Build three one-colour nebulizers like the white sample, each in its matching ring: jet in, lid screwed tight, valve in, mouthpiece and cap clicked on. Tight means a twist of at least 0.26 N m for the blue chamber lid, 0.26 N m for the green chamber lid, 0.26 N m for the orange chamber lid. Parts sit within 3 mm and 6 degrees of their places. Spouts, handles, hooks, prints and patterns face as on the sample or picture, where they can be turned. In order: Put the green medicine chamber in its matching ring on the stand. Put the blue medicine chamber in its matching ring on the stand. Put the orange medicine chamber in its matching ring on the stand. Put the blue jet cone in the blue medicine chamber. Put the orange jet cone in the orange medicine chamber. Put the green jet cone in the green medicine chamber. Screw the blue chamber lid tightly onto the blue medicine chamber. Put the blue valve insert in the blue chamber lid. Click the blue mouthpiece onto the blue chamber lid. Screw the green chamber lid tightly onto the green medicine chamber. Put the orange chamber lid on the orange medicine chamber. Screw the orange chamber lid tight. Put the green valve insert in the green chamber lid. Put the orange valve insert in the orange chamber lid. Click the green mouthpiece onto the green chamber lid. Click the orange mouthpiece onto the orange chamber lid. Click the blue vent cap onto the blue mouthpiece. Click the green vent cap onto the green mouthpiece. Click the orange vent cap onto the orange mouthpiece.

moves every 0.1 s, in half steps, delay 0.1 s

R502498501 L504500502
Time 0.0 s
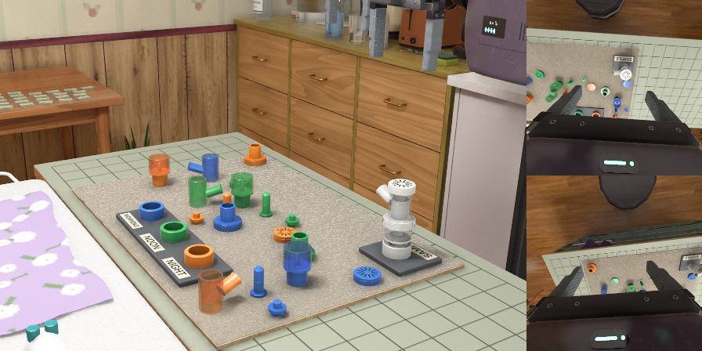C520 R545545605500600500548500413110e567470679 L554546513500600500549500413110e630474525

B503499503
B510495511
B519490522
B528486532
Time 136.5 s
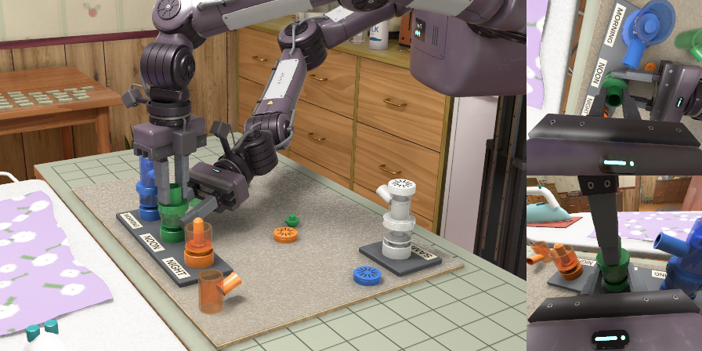C520 R465611514437529428425500566041e525559633 L466602515500600500576500565025e540513512

L504500504500600500500
L504500504500580500500
L504500502500554500500
L504500502500528500500
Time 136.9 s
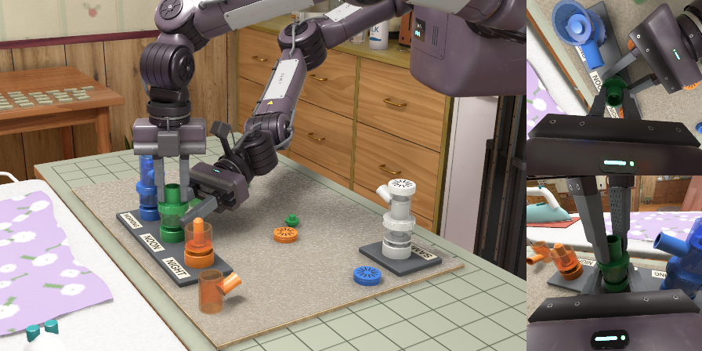C520 R465611514437529428425500566041e525559633 L466603515500600500600500499025e540510513

hold
hold
L504500502500500500510
hold
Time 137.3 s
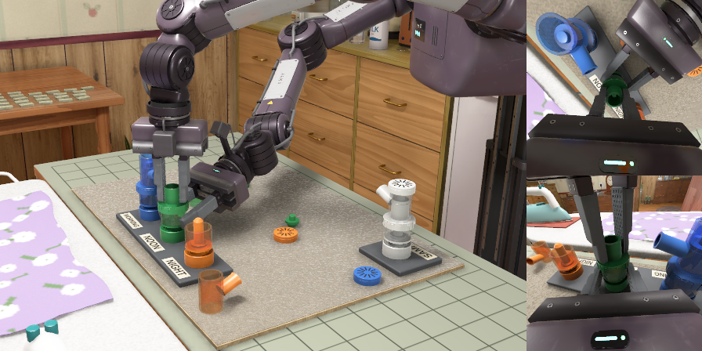C520 R465611514437529428425500566041e525559633 L466603515500600500599500487025e540509514

hold
hold
hold
hold
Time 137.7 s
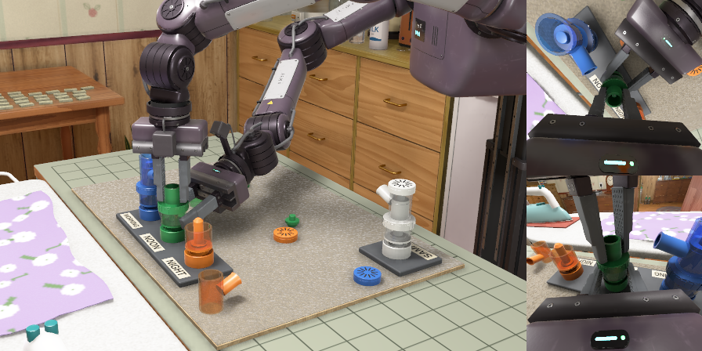C520 R465611514437529428425500566041e525559633 L466603515500600500599500486034e540509514

L504496502500496500500
L504496502500482500500
L502496502500464500500
L504498502500436500500
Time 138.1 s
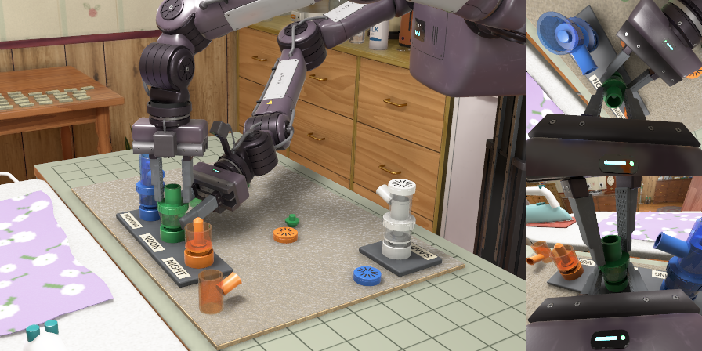C520 R465611514437529428425500566041e525559633 L466603515500600500600500492035e540509514

L504498502500410500500
L504498500500400500500
L504498502500398500500
L506500503500396500500
